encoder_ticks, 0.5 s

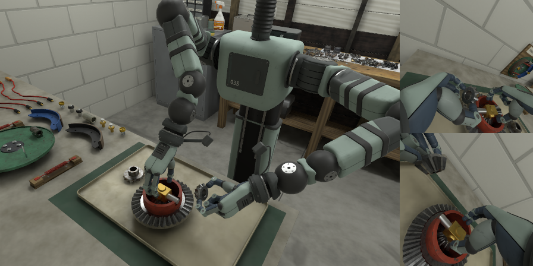R joints 126 -6 40 92 41 3 7, 569 -6 95, 1 -1 -100, 100 0 1, 47, tips 13 9 105, 20 69 105, 5 69 105, -8 34 56. L joints 97 57 62 104 -2 -2 -3, 567 113 139, 4 -96 -29, -97 -11 23, 23, tips 14 -15 91, 14 -63 91, 5 -38 52, -8 -36 47. Torso joints 727. Base. Camera 916 317 572, -71 -44 -55, -55 83 5
3483,1978,2506,3090,2514,2082,2128,47,13,9,105,20,69,105,5,69,105,-8,34,56,3147,2701,2749,3233,2031,2023,2017,23,14,-15,91,14,-63,91,5,-38,52,-8,-36,47,727,0,0,2048

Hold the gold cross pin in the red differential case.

3449,1969,2492,3085,2504,2112,2135,33,13,16,105,20,61,105,5,61,105,-8,33,56,3147,2702,2749,3233,2031,2023,2017,8,14,-22,89,15,-56,90,5,-38,52,-8,-36,48,727,0,0,2048
